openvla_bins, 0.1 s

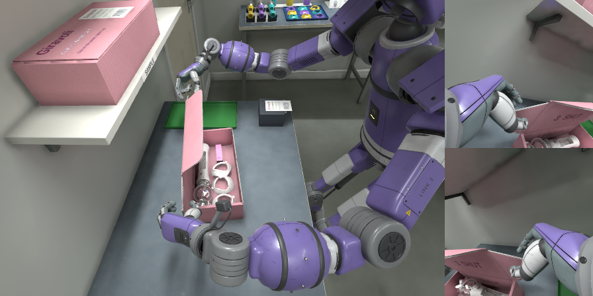R -132 -200 930, 9 99 -14, -100 9 -1, 18, tips 15 23 124, 15 70 125, 6 43 74, -10 40 66. L -99 144 603, -3 -20 98, 100 -8 2, 33, tips 15 -23 124, 21 -71 125, 4 -72 125, -13 -69 122. Base. Camera 1552, -6 -68 -73

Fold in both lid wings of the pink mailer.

128 132 128 128 128 128 41 128 130 128 128 126 128 128 128 128 128 128 128 128 127 131 128 128 128 73 128 126 128 128 130 128 128 130 128 128 130 128 128 128 128
